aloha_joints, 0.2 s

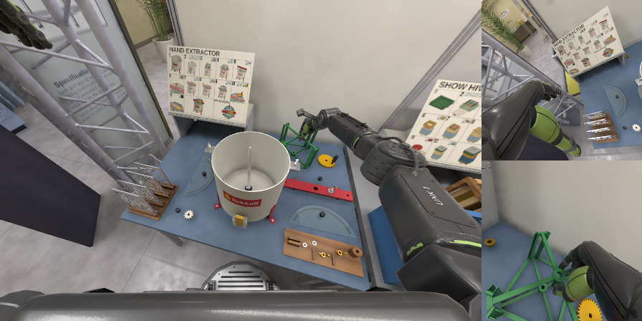R joints 74 26 -86 31 79 -38 26, 722 -310 847, 4 18 -98, 97 -24 0, 15, tips 16 26 125, 15 68 125, 7 43 74, -10 40 66, -22 39 59. L joints 123 66 -66 97 91 -111 32, 396 361 1312, -1 0 -100, -100 0 1, 96, tips 15 12 123, 21 -106 124, 4 -106 125, -13 -107 122, -28 -104 102. Torso joints 433. Base. Camera 101 0 1397, 64 0 -77, 0 -100 0
[2.152, 1.150, -1.145, 1.701, 1.595, -1.941, 0.551, 1.00, 0.015, 0.012, 0.123, 0.021, -0.106, 0.124, 0.004, -0.106, 0.125, -0.013, -0.107, 0.122, -0.028, -0.104, 0.102, 1.287, 0.458, -1.493, 0.550, 1.388, -0.665, 0.451, 0.16, 0.016, 0.026, 0.125, 0.015, 0.068, 0.125, 0.007, 0.043, 0.074, -0.010, 0.040, 0.066, -0.022, 0.039, 0.059, 0.433, 0.000, 0.000, 0.000]

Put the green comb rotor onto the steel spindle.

[2.152, 1.150, -1.145, 1.702, 1.595, -1.941, 0.551, 1.00, 0.015, 0.012, 0.123, 0.021, -0.106, 0.124, 0.004, -0.106, 0.125, -0.013, -0.107, 0.122, -0.028, -0.104, 0.102, 1.287, 0.460, -1.494, 0.552, 1.384, -0.663, 0.455, 0.09, 0.016, 0.031, 0.125, 0.015, 0.063, 0.125, 0.007, 0.044, 0.074, -0.010, 0.041, 0.065, -0.021, 0.039, 0.059, 0.433, 0.000, 0.000, 0.000]
